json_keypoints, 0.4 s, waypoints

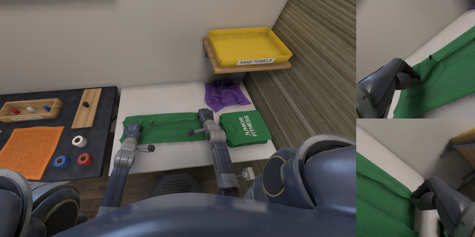R 476 -178 827, 41 0 -91, 91 0 41, 0, tips 15 40 125, 22 52 126, 3 47 125, -13 47 121, -28 49 109. L 420 175 834, 41 0 -91, -91 0 -41, 0, tips 14 -45 125, 23 -52 126, 5 -44 123, -12 -47 122, -28 -49 109. Base. Head -6 60. Camera 98 -7 1496, 50 -5 -87, -11 -99 0
{"right": {"points": [427.0, -178.2, 937.1, 466.7, -178.5, 823.4, 485.0, -178.4, 831.5], "thumb": [15.5, 40.5, 124.7], "index": [21.6, 52.3, 126.3], "middle": [2.7, 47.1, 125.1], "ring": [-12.8, 47.3, 121.2], "little": [-27.6, 49.1, 109.0]}, "left": {"points": [371.2, 175.3, 943.7, 410.8, 175.1, 829.9, 429.1, 175.0, 838.1], "thumb": [14.2, -45.5, 124.6], "index": [22.7, -52.3, 126.3], "middle": [4.7, -44.3, 123.5], "ring": [-12.4, -46.6, 121.9], "little": [-27.6, -48.7, 109.2]}, "base": [0.0, 0.0, 0.000], "head": [-0.106, 1.048]}

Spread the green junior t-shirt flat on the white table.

{"right": {"points": [428.5, -179.3, 938.7, 464.6, -179.3, 823.8, 483.7, -179.3, 831.7], "thumb": [17.0, 49.6, 117.7], "index": [20.1, 52.4, 123.3], "middle": [3.1, 57.1, 124.6], "ring": [-14.3, 64.4, 123.3], "little": [-29.6, 63.1, 110.5]}, "left": {"points": [372.1, 175.4, 945.2, 408.7, 175.5, 830.5, 427.2, 175.4, 838.1], "thumb": [16.8, -51.0, 118.6], "index": [21.3, -53.9, 124.3], "middle": [3.9, -57.9, 124.5], "ring": [-13.4, -61.8, 122.9], "little": [-30.1, -64.3, 110.7]}, "base": [0.1, 0.0, 0.000]}
